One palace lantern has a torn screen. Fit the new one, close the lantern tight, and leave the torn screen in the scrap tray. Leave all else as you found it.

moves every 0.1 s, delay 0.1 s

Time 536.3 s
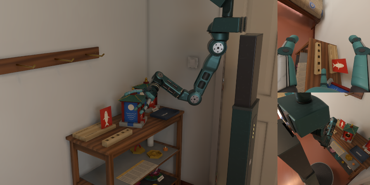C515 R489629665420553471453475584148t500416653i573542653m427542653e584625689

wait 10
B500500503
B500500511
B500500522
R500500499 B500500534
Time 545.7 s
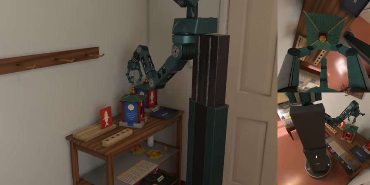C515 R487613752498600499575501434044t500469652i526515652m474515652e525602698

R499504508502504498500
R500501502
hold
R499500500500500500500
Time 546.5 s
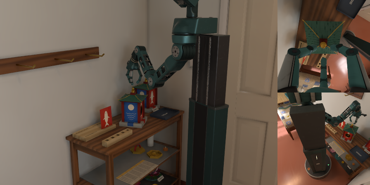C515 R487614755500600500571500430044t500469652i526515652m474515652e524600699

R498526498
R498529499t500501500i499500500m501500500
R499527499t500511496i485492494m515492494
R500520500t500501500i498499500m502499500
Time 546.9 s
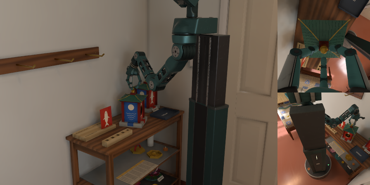C515 R486625755500600500571500429037t500473652i523513652m477513652e525604696

R500511500t500511496i487492494m513492494
Rt500496502i505503503m494503503
Ri505503503m495503503
Rt500495502i507504503m493504503
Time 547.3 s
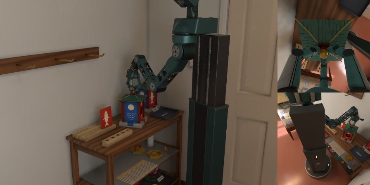C515 R486629755500600500571500429025t500479651i518510651m482510651e526606694

Rt500500501i500500501m500500501
Rt500508501i492496500m507496500
Rt500505500i496498499m504498499
Rt500507497i490494496m510494496
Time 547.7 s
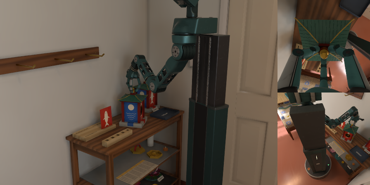C515 R486629755500600500571500429026t500480653i518511653m481511653e526606694

Rt500513493i482490490m517490490
Rt500519490i476486485m524486485
Rm522487486
R500499500501495500500t500513494i482489490m517490491
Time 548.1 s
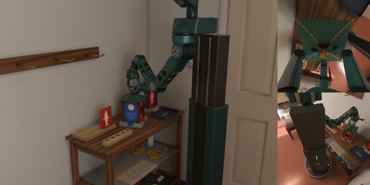C515 R486630755500600500571500429019t500482651i516509652m485509651e526607694

R500500500501488500500
R500500500500479500500t500514493i481489488m518489489
R500501500500471500500t500516492i478487487m521488488
R500501500500466500500t500515493i480488488m519489489
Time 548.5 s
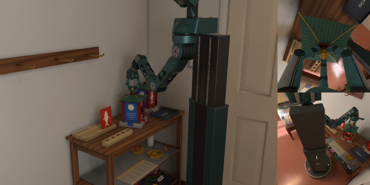C515 R486630755500600500584500446019t500482652i516509652m485509651e527606695

R500500500500464500500t500513494i482489490m517490491
R500500500500463500500i482489490
R499501500500464500500i482489490
R499501500500465500500i482489490
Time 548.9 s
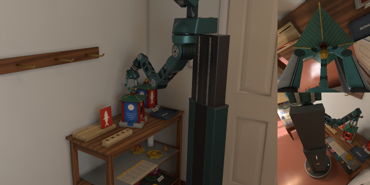C515 R486630755500600501600500497019t500482652i516509652m485509651e529602699

R500501500500467500500t500514493i481488489m518489490
R499501500499474500500t500513494i482489490m517490491
R499501500499483500500t500515492i480487487m519488488
R499501500500492500500t500514493i481488489m518489490
